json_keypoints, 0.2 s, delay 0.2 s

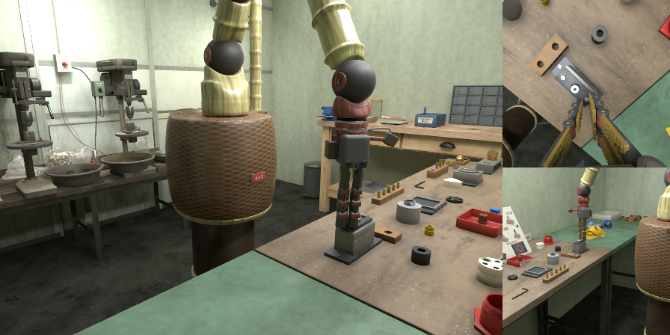R 589 -98 906, 0 0 -100, 77 -64 1, 13. Base. Camera 963 -682 1174, -74 63 -23, 65 76 -1
{"arm": {"points": [588.5, -97.7, 1026.0, 576.3, -87.5, 905.9, 601.7, -108.6, 906.1]}, "base": [0.0, 0.0, 0.000]}

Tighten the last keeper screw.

{"arm": {"points": [595.1, -100.0, 1025.8, 582.3, -102.5, 905.7, 608.7, -96.7, 905.9]}, "base": [0.2, 0.1, 0.000]}
